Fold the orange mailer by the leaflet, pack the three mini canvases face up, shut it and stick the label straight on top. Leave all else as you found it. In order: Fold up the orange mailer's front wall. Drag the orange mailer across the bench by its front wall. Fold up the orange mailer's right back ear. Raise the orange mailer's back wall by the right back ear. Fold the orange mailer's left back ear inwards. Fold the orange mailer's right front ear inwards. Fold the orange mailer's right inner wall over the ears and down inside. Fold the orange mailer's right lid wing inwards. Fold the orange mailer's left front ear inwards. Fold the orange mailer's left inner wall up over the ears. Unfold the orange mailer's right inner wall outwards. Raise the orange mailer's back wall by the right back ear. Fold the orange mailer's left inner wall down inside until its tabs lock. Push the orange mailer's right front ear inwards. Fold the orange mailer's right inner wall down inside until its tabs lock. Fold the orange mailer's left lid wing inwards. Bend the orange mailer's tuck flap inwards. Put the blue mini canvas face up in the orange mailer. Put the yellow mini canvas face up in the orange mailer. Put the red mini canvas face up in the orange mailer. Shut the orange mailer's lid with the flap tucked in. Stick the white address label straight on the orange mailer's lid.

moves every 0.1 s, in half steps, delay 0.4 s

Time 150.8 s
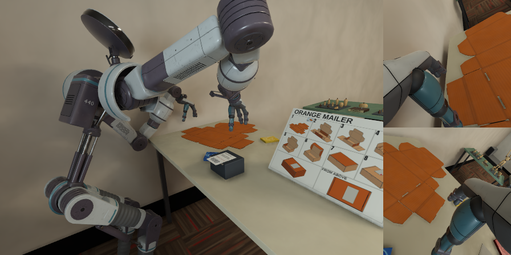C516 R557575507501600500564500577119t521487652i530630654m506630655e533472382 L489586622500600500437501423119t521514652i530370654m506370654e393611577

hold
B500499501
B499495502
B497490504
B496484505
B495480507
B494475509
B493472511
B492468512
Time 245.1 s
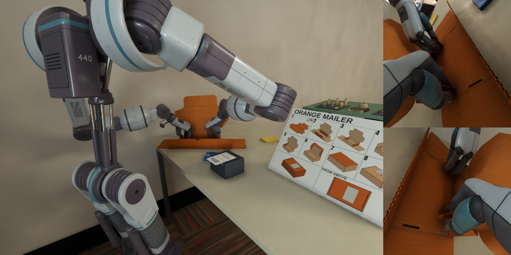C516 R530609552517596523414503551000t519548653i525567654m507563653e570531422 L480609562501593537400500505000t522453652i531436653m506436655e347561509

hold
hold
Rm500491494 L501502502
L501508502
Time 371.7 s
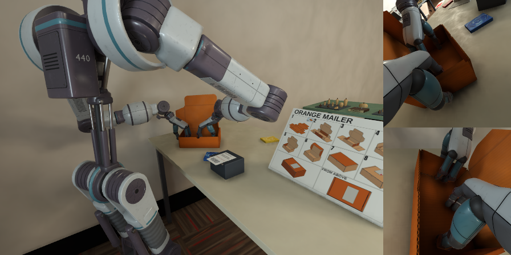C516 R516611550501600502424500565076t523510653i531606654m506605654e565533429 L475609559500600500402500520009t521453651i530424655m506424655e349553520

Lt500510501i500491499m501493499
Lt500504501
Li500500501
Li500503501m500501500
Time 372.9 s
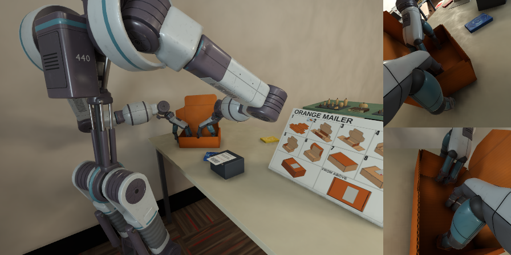C516 R516610550501600502424500565076t523510653i531606654m506605654e565533429 L475609559500600500402500520033t522468653i530415655m506414654e349553520

L501446502
L501438502499496503500i500501499
L504432502499488506500
L500440500498476511500
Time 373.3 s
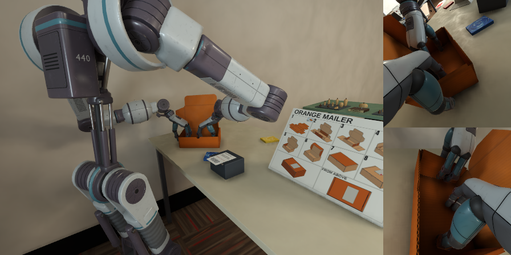C516 R516610550501600502424500565076t523510653i531606654m506605654e565533429 L475605559500600500402500519031t522468653i530416655m506416655e349553521

L492454498499466517500m501501500
L487472499500460519500i500499500m501500500
L487486502500458519500m500499500
L489498502499468517500m500499500
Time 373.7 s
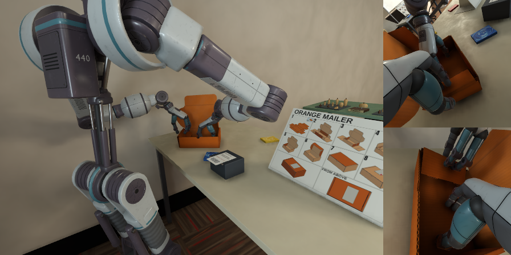C516 R516610550501600502424500565076t523510653i531606654m506605654e565533429 L475591558498600500401498514030t522468653i530418654m505417654e347549524

L497502502499484510500
L502504503
hold
hold
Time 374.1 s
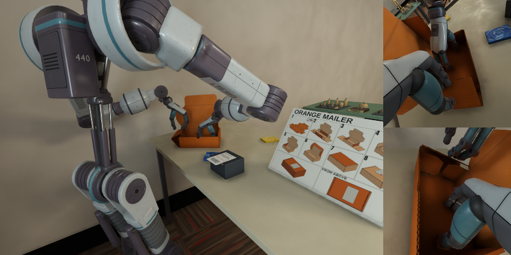C516 R516610550501600502424500565076t523510653i531606654m506605654e565533429 L471585557486599497402486486031t522467653i530417654m506417654e347548525

L496504505499506484500t500504500i500495501m500496500
L487502506498512468500t500508500i500492500m500493500
L475502509499514458500t500511500i500489500m500490500
L474502512499514455500t500511500i500489500m500489500
L473506513499516458500t500511500i500489500m500489500
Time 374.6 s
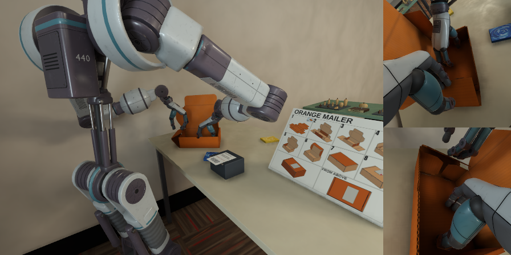C516 R516610550501600502424500565076t523510653i531606654m506605654e565533429 L470585557483599497403483482031t522467653i530417654m506416654e348548525

L475510514499516458500i500493500
L477514515499514458500e453508450
L479520516498514456500
L480524518498514456500
